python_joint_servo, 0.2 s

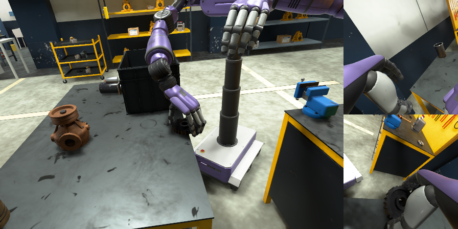R joints 69 -5 -96 33 111 -60 -78, 801 73 935, 5 -14 -99, -27 95 -15, 127, tips 26 10 218, 37 163 220, 6 162 220, -22 157 213, -48 161 189. L joints 62 50 -62 131 22 -92 83, 762 288 1348, 38 -6 -92, -90 -27 -35, 90, tips 27 -24 218, 37 -140 219, 7 -140 220, -22 -141 213, -48 -145 192. Torso joints 765. Camera 1525 625 1539, -65 -57 -50, -63 77 -7
right.servo_j([1.212, -0.089, -1.684, 0.574, 1.942, -1.055, -1.367])
right.gripper.move(0.127)
right.move_thumb(0.026, 0.010, 0.218)
right.move_index(0.037, 0.163, 0.220)
right.move_middle(0.006, 0.162, 0.220)
right.move_ring(-0.022, 0.157, 0.213)
right.move_little(-0.048, 0.161, 0.189)
left.servo_j([1.080, 0.864, -1.079, 2.280, 0.376, -1.606, 1.454])
left.gripper.move(0.090)
left.move_thumb(0.027, -0.024, 0.218)
left.move_index(0.037, -0.140, 0.219)
left.move_middle(0.007, -0.140, 0.220)
left.move_ring(-0.022, -0.141, 0.213)
left.move_little(-0.048, -0.145, 0.192)
torso.move(0.765)

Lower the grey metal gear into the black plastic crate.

right.servo_j([1.227, -0.065, -1.686, 0.623, 1.934, -1.047, -1.334])
right.gripper.move(0.112)
right.move_thumb(0.027, 0.036, 0.217)
right.move_index(0.037, 0.148, 0.221)
right.move_middle(0.007, 0.153, 0.219)
right.move_ring(-0.022, 0.156, 0.213)
right.move_little(-0.048, 0.161, 0.190)
left.servo_j([1.080, 0.865, -1.079, 2.284, 0.375, -1.609, 1.455])
left.gripper.move(0.089)
left.move_little(-0.048, -0.144, 0.191)
